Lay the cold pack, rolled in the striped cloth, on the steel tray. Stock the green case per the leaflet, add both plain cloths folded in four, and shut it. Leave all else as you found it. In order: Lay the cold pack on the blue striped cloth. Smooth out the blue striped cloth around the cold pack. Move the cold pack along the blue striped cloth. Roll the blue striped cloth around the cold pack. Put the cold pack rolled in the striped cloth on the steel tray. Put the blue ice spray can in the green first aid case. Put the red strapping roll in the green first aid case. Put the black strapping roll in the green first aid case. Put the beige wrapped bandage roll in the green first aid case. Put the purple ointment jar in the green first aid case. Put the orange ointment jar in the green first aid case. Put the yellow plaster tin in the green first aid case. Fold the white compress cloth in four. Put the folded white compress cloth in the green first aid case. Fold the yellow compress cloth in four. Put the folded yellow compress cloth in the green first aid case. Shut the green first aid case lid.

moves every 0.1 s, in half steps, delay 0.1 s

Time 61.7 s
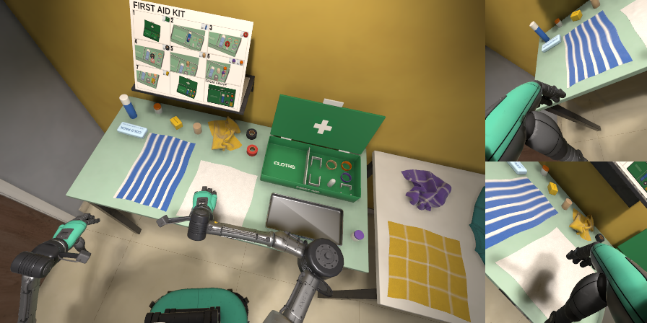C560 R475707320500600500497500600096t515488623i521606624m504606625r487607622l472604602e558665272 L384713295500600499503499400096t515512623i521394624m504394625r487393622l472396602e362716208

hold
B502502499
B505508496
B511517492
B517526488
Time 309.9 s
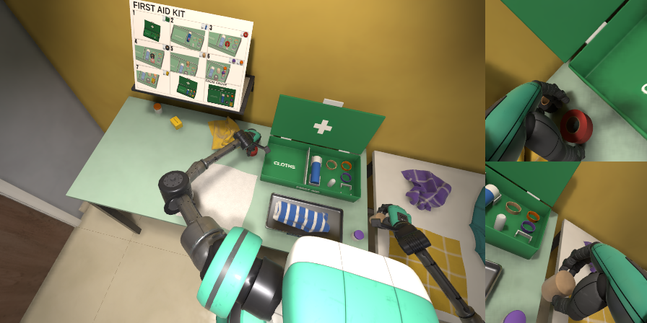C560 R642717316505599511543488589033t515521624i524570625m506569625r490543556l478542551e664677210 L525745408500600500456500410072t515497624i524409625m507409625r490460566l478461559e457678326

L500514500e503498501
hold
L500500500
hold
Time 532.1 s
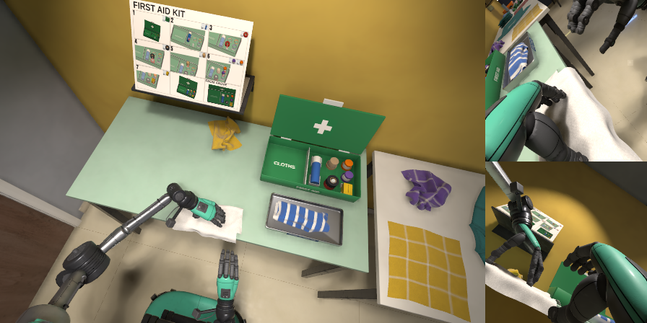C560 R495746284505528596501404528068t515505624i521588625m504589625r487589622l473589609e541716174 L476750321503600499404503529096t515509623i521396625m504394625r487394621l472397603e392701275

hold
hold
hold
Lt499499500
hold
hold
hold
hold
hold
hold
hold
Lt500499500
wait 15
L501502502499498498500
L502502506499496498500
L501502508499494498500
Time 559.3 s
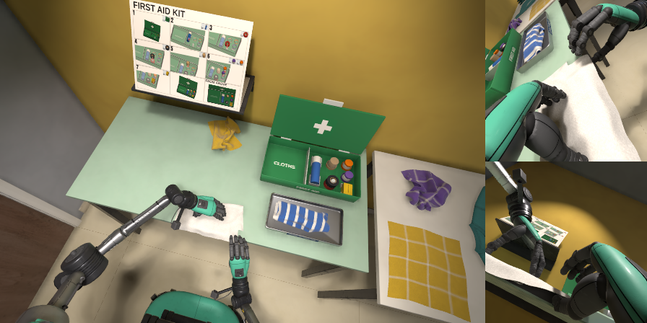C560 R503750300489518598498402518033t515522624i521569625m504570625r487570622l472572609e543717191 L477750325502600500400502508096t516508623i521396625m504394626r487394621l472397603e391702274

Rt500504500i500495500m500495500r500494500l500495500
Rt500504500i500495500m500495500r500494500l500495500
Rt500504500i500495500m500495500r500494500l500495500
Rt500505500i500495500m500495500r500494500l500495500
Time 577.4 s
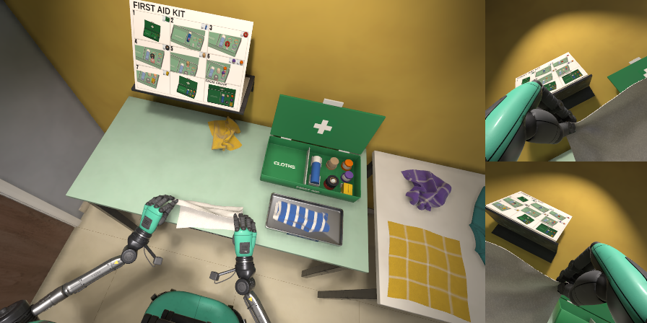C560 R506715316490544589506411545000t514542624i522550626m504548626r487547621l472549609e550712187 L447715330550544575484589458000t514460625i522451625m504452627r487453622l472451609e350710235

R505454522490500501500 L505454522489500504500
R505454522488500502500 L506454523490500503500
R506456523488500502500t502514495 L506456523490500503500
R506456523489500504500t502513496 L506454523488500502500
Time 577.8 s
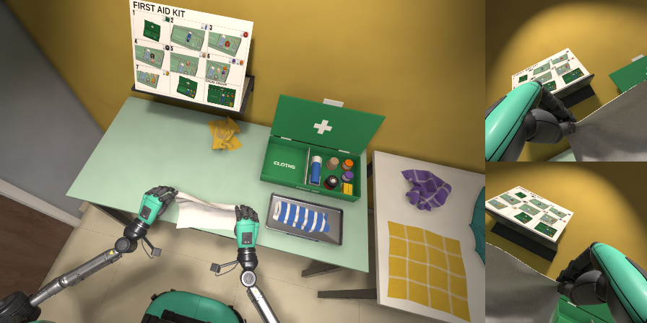C560 R507706320489550586507414551000t514542624i522550626m504548626r487547621l472549609e554709192 L448706334549550572483586452000t514460625i522451625m504452627r487453622l472451609e349707241

R505456522489500504500 L505454522488500502500t502483494i498509497
R504454520490500503500i498490496 L504454520489500504500
R502454514490500501500 L504454513489500504500t502485495
R502454508488500502500 L501454508490500501500t503484494e491456537
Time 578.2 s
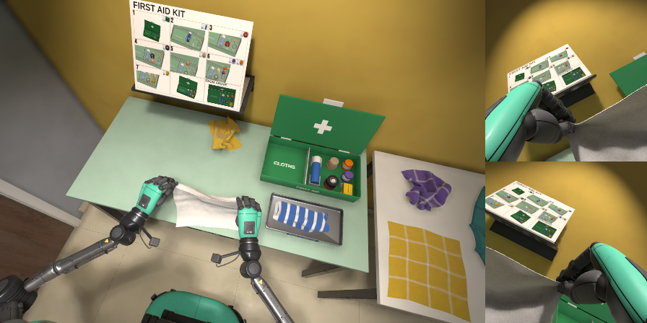C560 R509696325488557581509419558000t514543624i522551626m504549626r487547621l472549609e561700202 L450696339548558567481581444000t514460625i521450626m504452627r487453622l472451609e347697253

R501454502490500501500 L499452503490500501500t503485495
R501452497492500502500t502513495 L499452498490500503500
R499454492490500503500t502512495 L499454492492500502500
R498452488490500501500 L498452488492500502500
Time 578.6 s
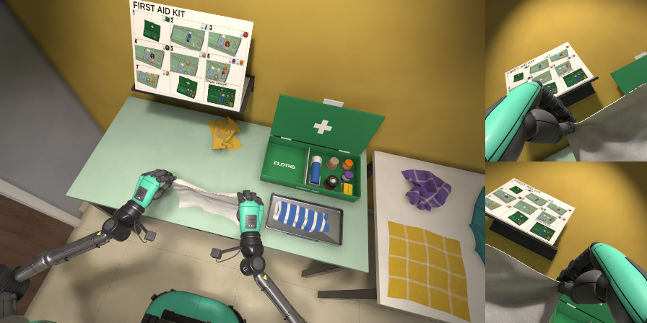C560 R509686324487563577510424564000t514543624i522551626m504549626r487547621l472549609e565692206 L449686338547562563480577439000t514460625i521450626m504452627r487453622l472451609e345689258

R495452485492500501500e516464511 L495452485492500502500
R494454483492500502500t502512496e516466510 L494454483492500502500
R495466485494500502500 L497464484494500502500
R498480488 L498478488496500501500
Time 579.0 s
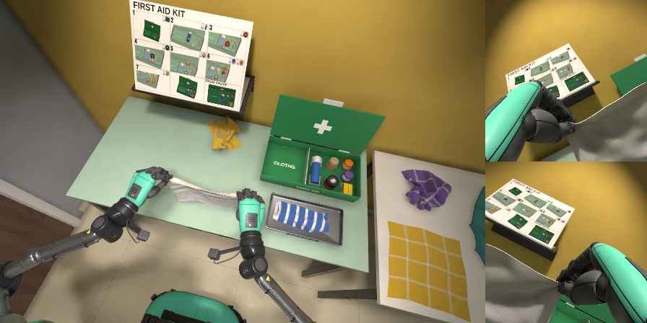C560 R508678321487567573511428568000t514543624i522551626m504549626r487547621l472549609e568686208 L448677335546566559478573435000t514460625i521450626m504452627r487453622l472451609e343683261

R500488494498500501500
hold
hold
hold
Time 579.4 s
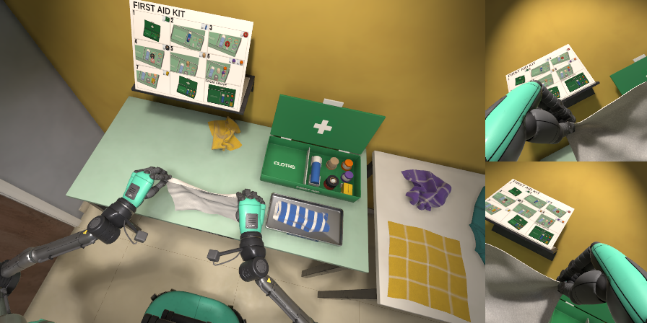C560 R508676320486567573511428569000t514543624i522551626m504549626r487547621l472549609e568685208 L448676334545567559478572435000t514460625i521450626m504452627r487453622l472451609e343683261

hold
R500500500
hold
hold
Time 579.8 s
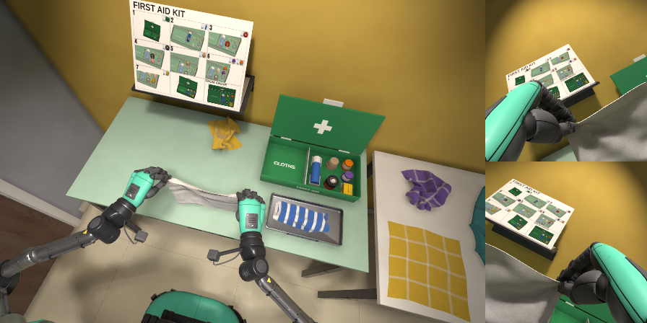C560 R508676320486567573511428569000t514543624i522551626m504549626r487547621l472549609e568685208 L448676334545567559478572435000t514460625i521450626m504452627r487453622l472451609e343683261

hold
hold
hold
hold
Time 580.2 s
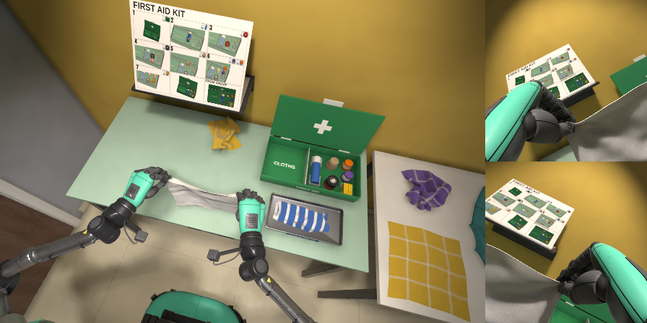C560 R508676320486567573511428569000t514543624i522551626m504549626r487547621l472549609e568685208 L448676334545567559478572435000t514460625i521450626m504452627r487453622l472451609e343683261

hold
R501504504 L501502504498500501500
R501508510498500501500 L501506510
R504516520496500499500 L504516518496500499500
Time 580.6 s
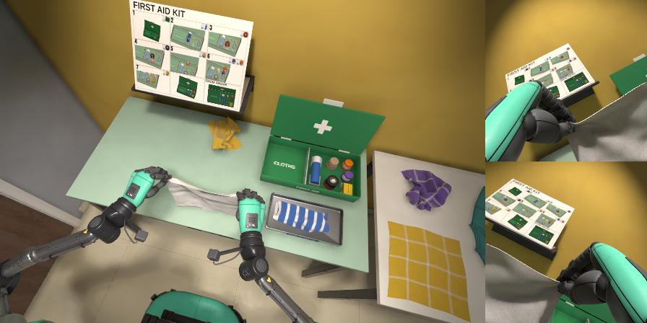C560 R508677321486568572512429569000t514543624i522551626m504549626r487547621l472549609e568686209 L449677335545567558478572434000t514460625i521450626m504452627r487453622l472451609e344683261

R506524525494500500500 L506524525494500500500
R507528529494500502500 L507528529492500501500
R507528529494500502500 L507528529492500502500
R507528529494500502500 L507526529494500502500
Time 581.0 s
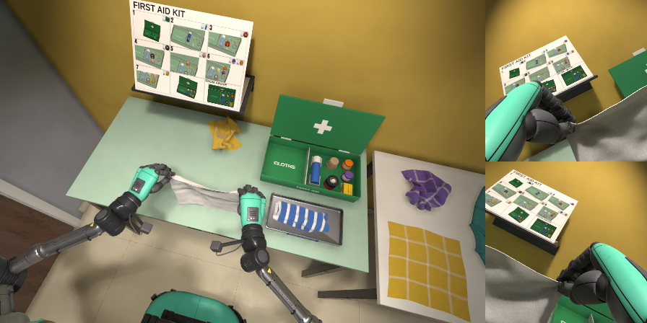C560 R509682326486570570512431572000t514543624i522551626m504549626r487547621l472549609e567687211 L450682340545570555478568431000t514460625i521450626m504452627r487453622l472451609e346685263

R507528527494500502500 L507526527496500501500
R507528527 L507528527496500501500
R507528529496500501500 L507528529496500501500
R507528529496500501500 L507528529496500501500e514502512
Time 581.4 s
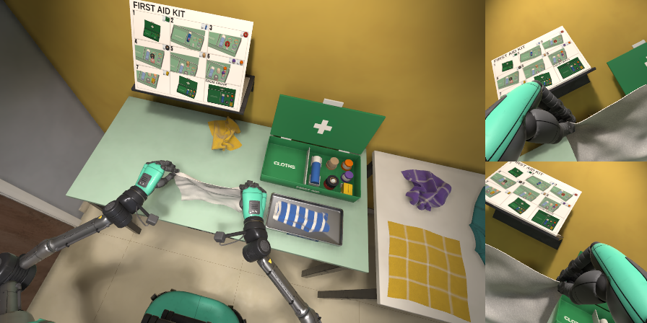C560 R511689333485573567513434574000t514543624i522551626m504549626r487547621l472549609e564690215 L452689347544573552477565428000t514460625i521450626m504452627r487453622l472451609e350687266

R507528529496500501500 L507528527496500499500
R505528528496500501500 L505528528496500499500
R507528527496500499500 L507530527494500502500
R507526527496500499500 L507528529
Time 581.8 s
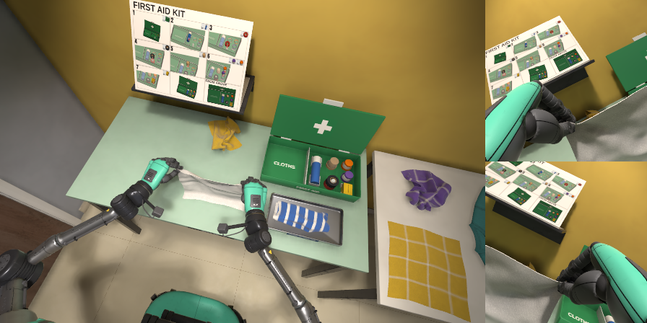C560 R512695339484575565513437576000t514543624i522551626m504549626r487547621l472549609e562691218 L453695352544575550477563426000t514460625i521449626m504452627r487453622l472451609e353688267

R507526529 L507526529496500501500
R507528529496500501500e489502518 L507528529
R507528529e491500518 L507528529498500501500
R507526529498500501500 L505528528498500501500
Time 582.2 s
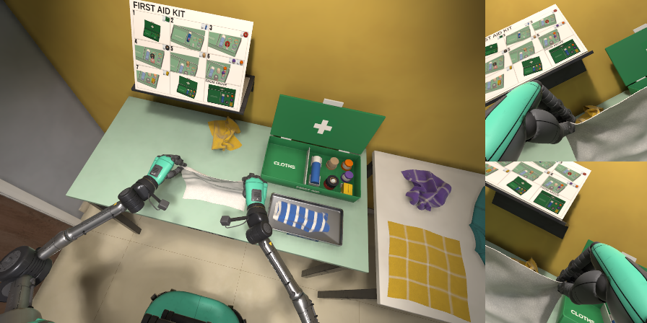C560 R514702346484577562513439578000t514543624i522551626m504549626r487547621l472549609e559692222 L455702359543576548476561424000t514460625i521449626m504452627r487453622l472451609e358690270

R507530527496500501500 L507526527496500501500
R507528527 L507528529
R507528527498502501500 L507528529498500501500
R507528529498502501500 L505528528496500501500t503484494
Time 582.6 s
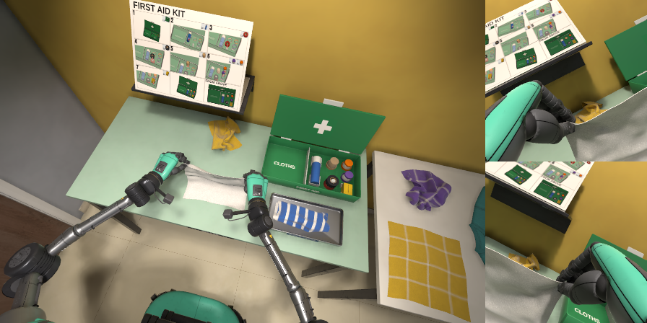C560 R515708352484578561514441579000t514543624i522551626m504549626r487547621l472549609e556693226 L456708366543578546475559423000t514460625i521449626m504452627r487453622l472451609e362691272

R507528527498500501500 L507528527t502485495
R507528527498500501500 L507530527
R509530527 L506530525
R506530525 L506530525
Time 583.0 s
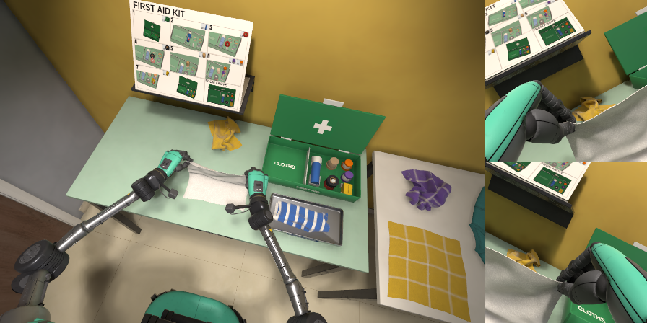C560 R516714357483579560514442580000t514543624i522551626m504549626r487547621l472549609e553694229 L457714371543579545475558422000t514460625i521449626m504451627r487453622l472451609e366692274

R506530523 L506530523
R504522518 L504522518
R504512511 L502512512
R501504504 L501504504
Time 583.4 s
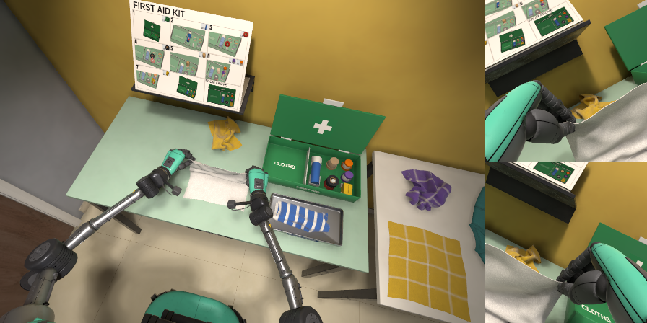C560 R518720362483579560514442580000t514543624i522551626m504549626r487547621l472549609e549695233 L458719376543579545475558422000t514460625i521449626m504451627r487453622l472451609e371694275

hold
hold
hold
R500500500 L500500500
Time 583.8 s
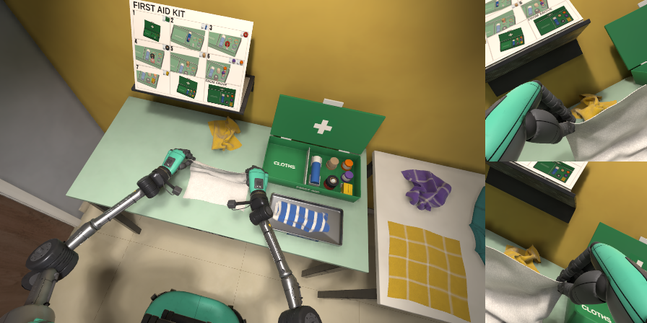C560 R518720362483579560514442580000t514543624i522551626m504549626r487547621l472549609e549695233 L459720376543578545475558422000t514460625i521449626m504451627r487453622l472451609e372694275

hold
hold
R502498506 L502498508
R504496513 L503496516500498500500
R507496521 L505496522
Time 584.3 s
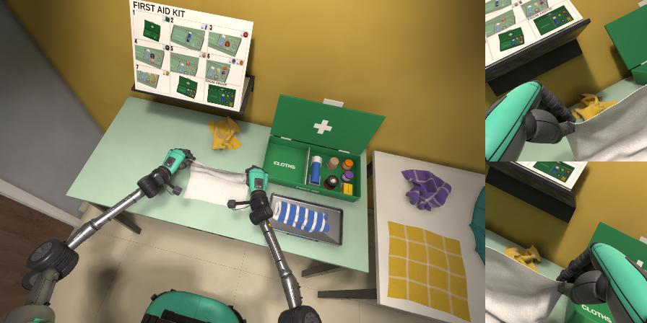C560 R518720363483578560514442580000t514543624i522551626m504549626r487547621l472549609e549695234 L459719377543578545475558422000t514460625i521449626m504451627r487453622l472451609e373693276

R507496523 L505498522
R502496508 L501500508
R498500486502500499500 L496502487502500499500
R494502468504500499500 L492502469504500499500
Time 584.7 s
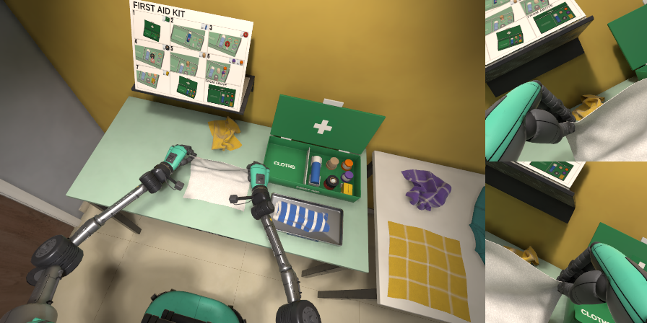C560 R519720366483579560514442580000t514543624i522551626m504549626r487547621l472549609e548694235 L459720380542578545476558422000t514460625i521449626m504451627r487453622l472451609e374693277

R491504461504500499500 L489506459504500499500e473520475
R489508459504500501500 L489506459504500499500e474520473
R492510463504500501500 L490508463504500499500e479522473
R493514466504500499500t502514495i498488496 L491514467504500499500t503483494i499511496e483522474
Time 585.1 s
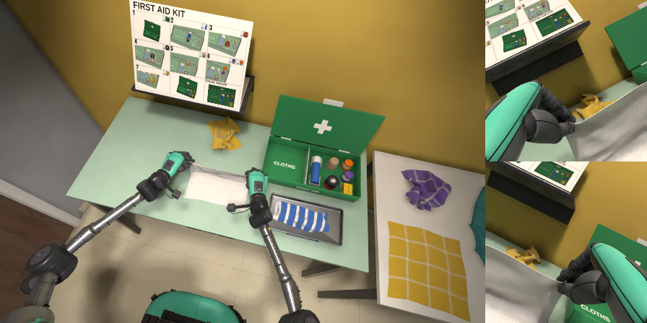C560 R517720359484577562514440579000t514543624i522551626m504549626r487547621l472549609e549698229 L457720373543577547476560424000t514460625i521449626m504451627r487453622l472451609e370697272

R493516471504500499500t502512496i499489496 L493518471504500499500t503480492i499513495m500507496
R493518471504500499500i499489496e501518472 L493520473504500499500t502485495i500510496m500505497
R493522473504500499500 L493522473504500499500
R493524473504500499500 L493524473504500499500
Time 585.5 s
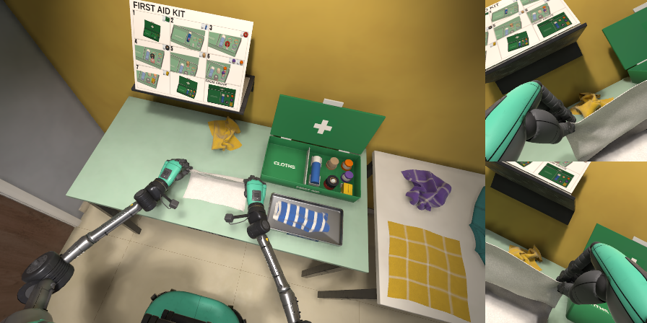C560 R516724351485575564513437577000t515543625i523551626m504549626r487547621l472549609e550704221 L456724365544575550477563426000t514460625i522451625m503452626r487453622l472451609e366703265

R494524475 L493526473504500499500i498508497
R494524475502500499500 L494526475
R494524477 L494524477
R493526477 L495524478
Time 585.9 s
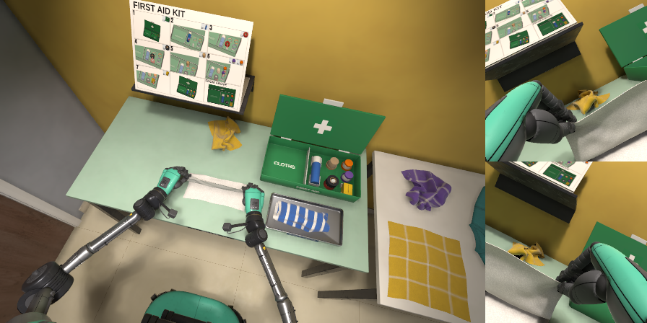C560 R514730346485574566513436575000t515543625i523551626m504549626r487547621l472549609e548709215 L454730360544574551477565427000t514460625i522451625m504452626r487453622l472451609e366708259

R495526478 L495528478
R496528480 L498528480
R496526482 L496526480
R496520487 L496520487
